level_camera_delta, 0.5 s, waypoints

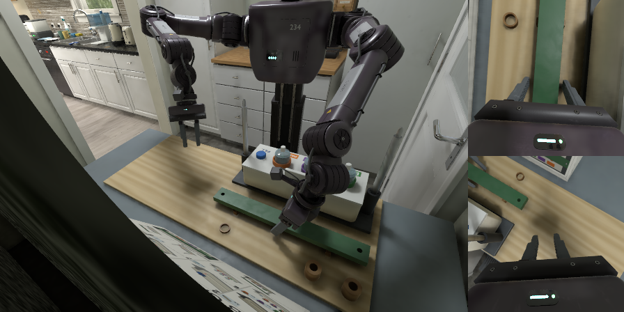R -163 402 623, 4 89 -45, -100 0 -8, 31. L 97 515 391, -34 91 22, 52 -1 85, 68. Base. Camera 549, -4 60 80, 100 6 0

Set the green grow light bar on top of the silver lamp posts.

R500500500 L500500500500500501470 B500500500
